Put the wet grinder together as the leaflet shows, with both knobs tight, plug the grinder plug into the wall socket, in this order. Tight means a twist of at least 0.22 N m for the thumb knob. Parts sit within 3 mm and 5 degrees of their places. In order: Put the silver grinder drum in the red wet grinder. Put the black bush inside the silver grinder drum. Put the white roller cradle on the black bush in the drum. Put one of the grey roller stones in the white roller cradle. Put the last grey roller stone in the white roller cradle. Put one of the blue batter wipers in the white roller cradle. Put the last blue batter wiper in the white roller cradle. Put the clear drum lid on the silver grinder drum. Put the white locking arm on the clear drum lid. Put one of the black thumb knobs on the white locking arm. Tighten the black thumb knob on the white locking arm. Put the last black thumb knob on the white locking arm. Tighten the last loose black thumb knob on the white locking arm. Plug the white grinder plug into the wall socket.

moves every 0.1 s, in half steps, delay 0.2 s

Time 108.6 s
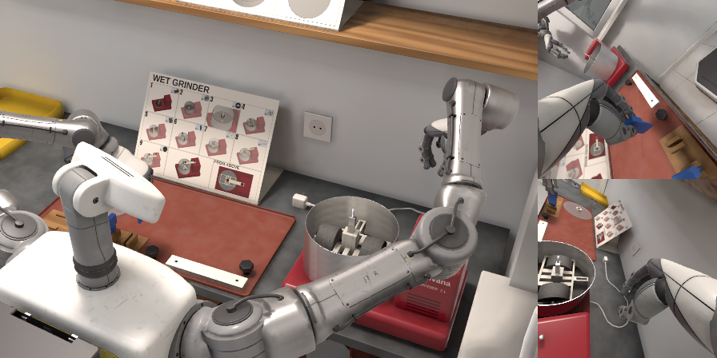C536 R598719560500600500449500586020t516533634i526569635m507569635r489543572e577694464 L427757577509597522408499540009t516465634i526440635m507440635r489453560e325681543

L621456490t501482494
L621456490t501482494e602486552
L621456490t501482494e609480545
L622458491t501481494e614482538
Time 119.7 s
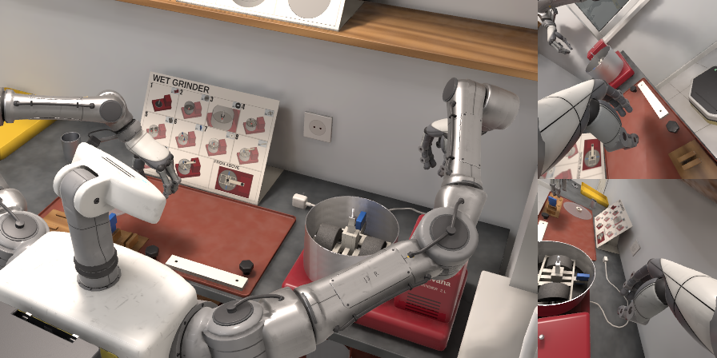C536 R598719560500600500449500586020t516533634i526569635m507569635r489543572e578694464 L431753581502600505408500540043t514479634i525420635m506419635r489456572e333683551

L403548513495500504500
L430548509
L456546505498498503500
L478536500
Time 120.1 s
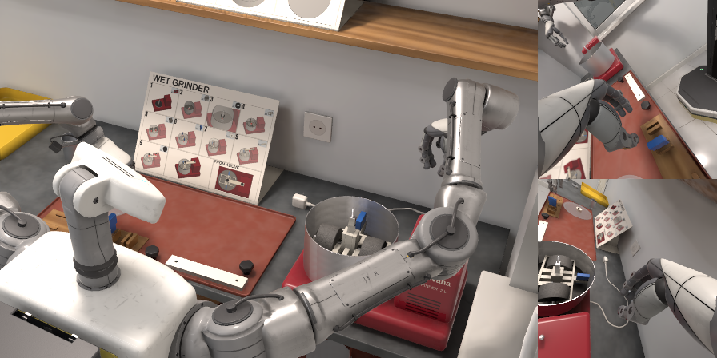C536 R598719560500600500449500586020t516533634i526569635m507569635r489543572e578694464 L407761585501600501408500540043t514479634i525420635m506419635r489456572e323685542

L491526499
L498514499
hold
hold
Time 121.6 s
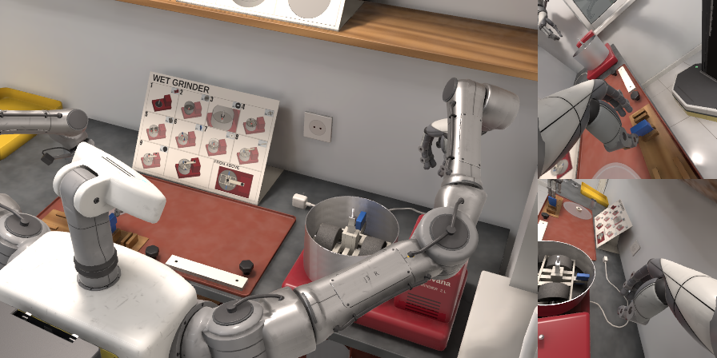C536 R598719560500600500449500586020t516533634i526569635m507569635r489543572e578694464 L402770586499600500408499539043t514479634i525420635m506419635r489456572e322688542

L501530498t501496500i500505500m500505500
L499528497501498498500t501497500i500505500m500505500
L499524497t501497500i500505500m500505500
L499514497500500500500t501497500i500505500m500505500
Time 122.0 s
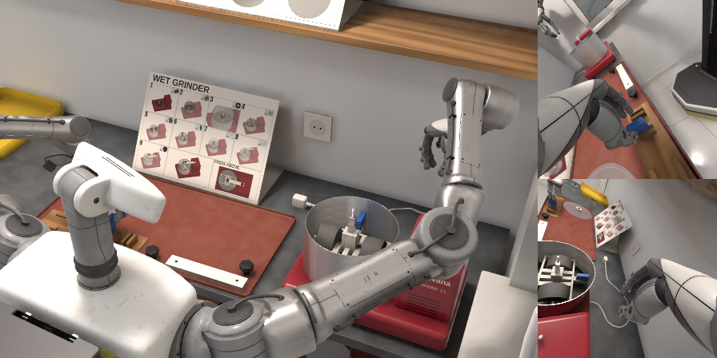C536 R598719560500600500449500586020t516533634i526569635m507569635r489543572e578694464 L402776586499600500408500539033t514474634i525425636m506424635r489456572e323690544

L499504497t501497500i500505500m500505500
Lt501497500i500505500m500505500
Lt501496500i500505500m500505500
Li500506500m500505500
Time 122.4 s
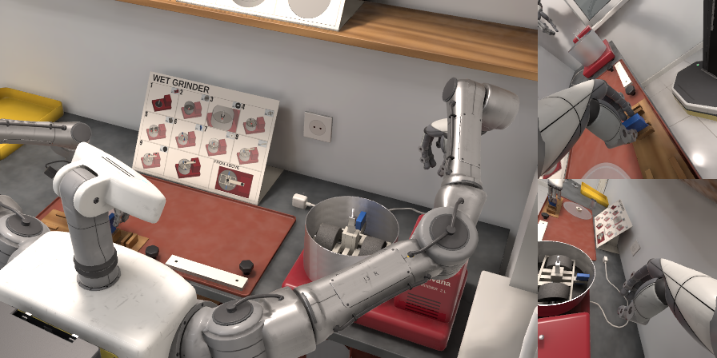C536 R598719560500600500449500586020t516533634i526569635m507569635r489543572e578694464 L402780585500600500408500539023t515471634i525432636m506431635r489456572e323691545

Lt501496500i500506500m500505500
Lt501496500i500506500m500505500
Li500506500m500505500
Lt500499500i500502499m500501500
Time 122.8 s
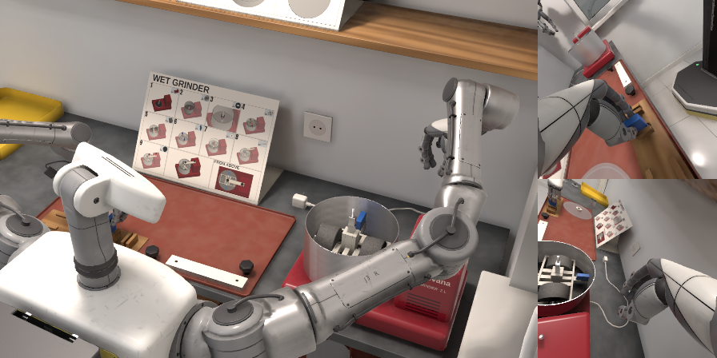C536 R598719560500600500449500586020t516533634i526569635m507569635r489543572e578694464 L402780585500600500408500539013t516467634i525438636m506437635r489456572e323691545

Lt501492498i499505498m500503498r500500499
Lt502484495i498507496m500505496r500500497
Lt502478493i498510496m500508496
Lt502480493r500500497
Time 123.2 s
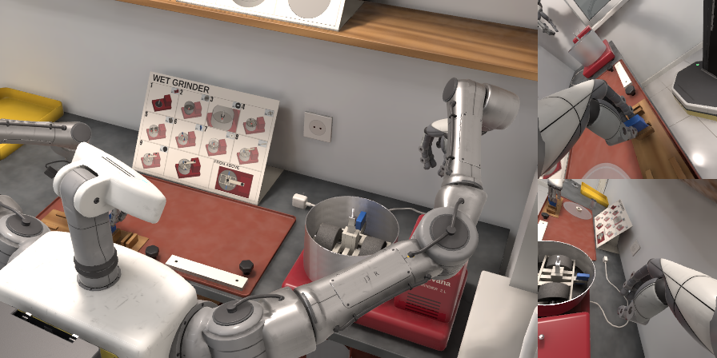C536 R598719560500600500449500586020t516533634i526569635m507569635r489543572e578694464 L402780585500600500408500539011t516467635i526440636m507439636r489456572e323691545

Lt502480493i498511496m499509496r500500497
L499496497t502481494r500500497
L499492497t502481494i497512496r500500497
L499484497t502481494r500500497
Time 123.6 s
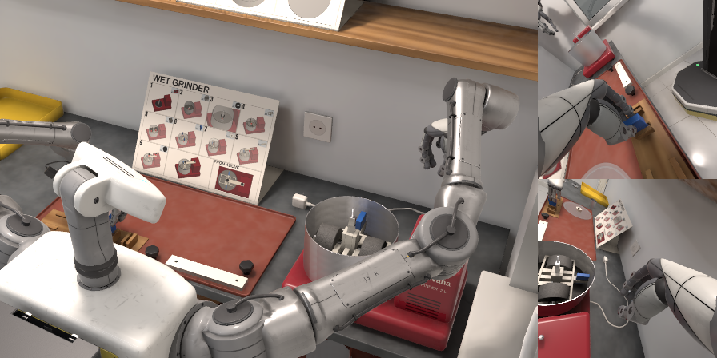C536 R598719560500600500449500586020t516533634i526569635m507569635r489543572e578694464 L402780585500600500408500539009t516465634i526440636m507439635r489456568e323691545

L501468498t502481494r500499497
L501450498t502480493r500499497e502482497
L508436495t502480493r500499497e502474494
L521428490t502480493r500499498
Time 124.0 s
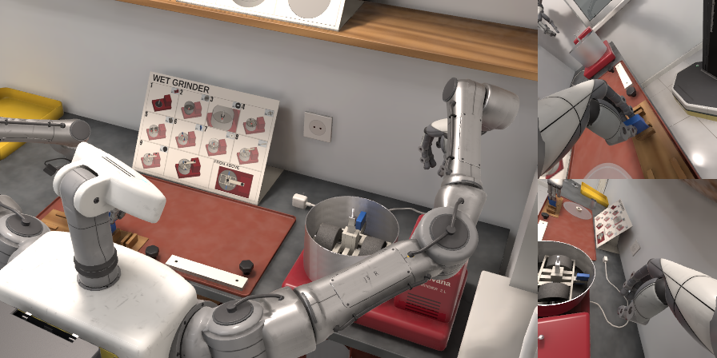C536 R598719560500600500449500586020t516533634i526569635m507569635r489543572e578694464 L402777585500600500408500539009t516465634i526441636m507440635r489456564e323690544

L544428483t502480493
L568436475499502502500t502480493r500498499
L593446467t502480493
L608452463t502480493
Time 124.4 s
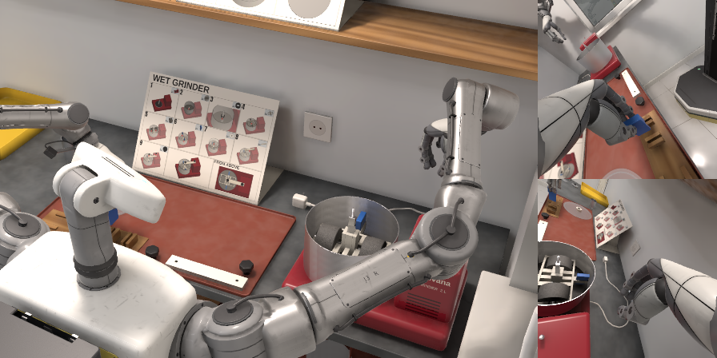C536 R598719560500600500449500586020t516533634i526569635m507569635r489543572e578694464 L407763584500600500408500539009t516465634i526441636m507440635r489455561e323685542

L617456459t502480493e561490546
L618458457499502497500t502480493e571486548
L619458456t502480493e578484548
L619458456t502480493
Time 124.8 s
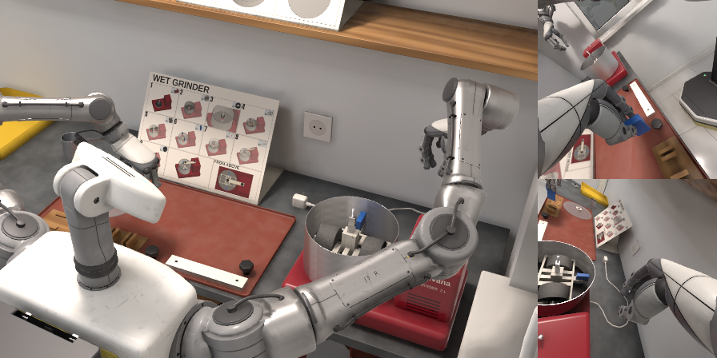C536 R598720560500600500449500586020t516533634i526569635m507569635r489543572e578694464 L429752577499600499408499540009t516465634i526441636m507440635r489453560e332683550

L620458458t502480493
L620458458t502480493
L620458458t502480493e604478534
L619460456t502480493e611474527
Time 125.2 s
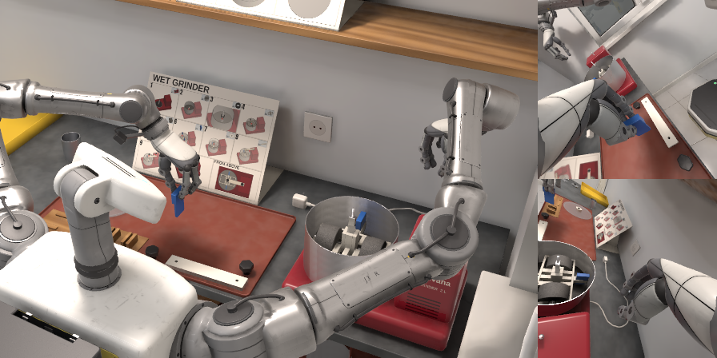C536 R598719560500600500449500586020t516533634i526569635m507569635r489543572e578694464 L454744568499600499409499540009t516465634i526441636m507440635r489453560e349679559

L619462456t502480493m500508496e613476521
L620464454t502480493e617480514
L619468453501502498500t502480493i497512495e619484508
L618476450t502480493e621488500
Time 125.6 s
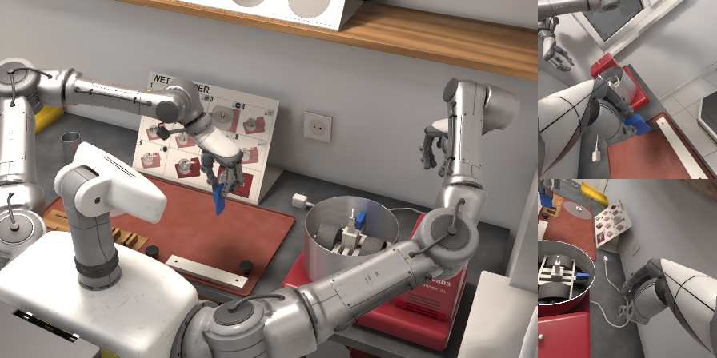C536 R598720560500600500449500586020t516533634i526569635m507569635r489543572e578694464 L480735559499600499409499541009t516465634i526441636m507440635r489453560e372674565

L617482447t502481493e621490493
L617488445t502480493e621494486
L616492442500500496500t502480493e621498478
L615496441t502480493e618504472
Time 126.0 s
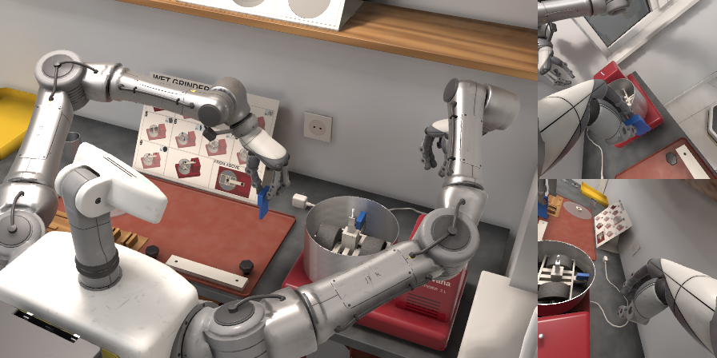C536 R599720560500600500449500586020t516533634i526569635m507569635r489543572e578694464 L506730549498600499409499541009t516465634i526441636m507440635r489453560e397669564

L610502445t502480493e614510467
L599510450t502480493e606518466
L577524459t502480493e585524472
L553536470t502480493e562530481
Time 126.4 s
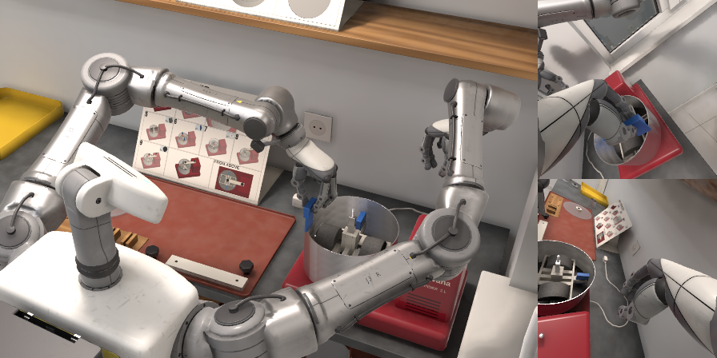C536 R599720560500600500449500586020t516533634i526569635m507569635r489543572e578694464 L531729536499600499409499542009t516465634i526441636m507440635r489453560e422669558

L529548485t502480493e539532492
L509556497t502480493e523534501
L500554500t502480493e513534506
L497544501t502480493e508528505
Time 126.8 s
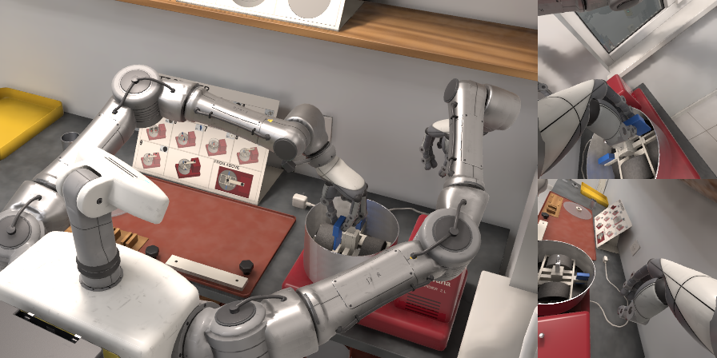C536 R599720560500600500449500586020t516533634i526569635m507569635r489543572e578693464 L544737529499600499409499542009t516465634i526441636m507440635r489453560e436673553

L497528501t502480493e508520503
L497514498500502500500t502480493e507514500
L497504498t502480493e504512500
L496500500t502480493
